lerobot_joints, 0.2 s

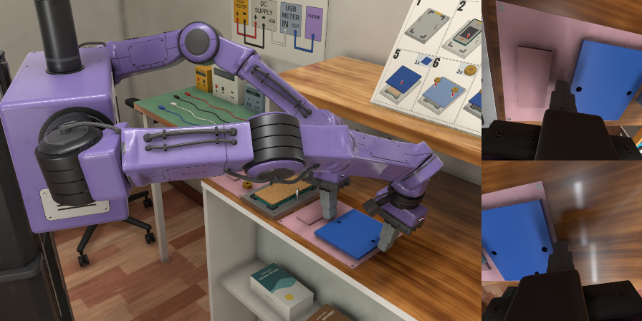R joints 97 14 42 42 -14 -82 10, 651 -199 31, -7 16 -98, 41 -89 -17, 0. L joints 110 -17 26 57 -3 -55 75, 585 -57 31, 7 -15 -99, 42 -89 17, 0. Torso joints 699. Base. Camera 154 -894 654, 22 86 -46, 97 -26 -2
{"right_j1.pos": 97.1, "right_j2.pos": 13.9, "right_j3.pos": 41.9, "right_j4.pos": 41.8, "right_j5.pos": -14.0, "right_j6.pos": -81.6, "right_j7.pos": 10.4, "right_grip.pos": 0, "left_j1.pos": 110.1, "left_j2.pos": -17.0, "left_j3.pos": 26.5, "left_j4.pos": 57.1, "left_j5.pos": -3.2, "left_j6.pos": -54.6, "left_j7.pos": 75.1, "left_grip.pos": 0, "t1.pos": 699.1, "forward.pos": 0.0, "left.pos": 0.0, "turn_left.pos": 0.0}

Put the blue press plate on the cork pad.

{"right_j1.pos": 96.2, "right_j2.pos": 13.7, "right_j3.pos": 41.7, "right_j4.pos": 41.3, "right_j5.pos": -14.2, "right_j6.pos": -80.8, "right_j7.pos": 9.8, "right_grip.pos": 0, "left_j1.pos": 109.0, "left_j2.pos": -17.4, "left_j3.pos": 26.0, "left_j4.pos": 56.6, "left_j5.pos": -3.5, "left_j6.pos": -53.8, "left_j7.pos": 74.9, "left_grip.pos": 0, "t1.pos": 699.1, "forward.pos": 0.0, "left.pos": 0.0, "turn_left.pos": 0.0}
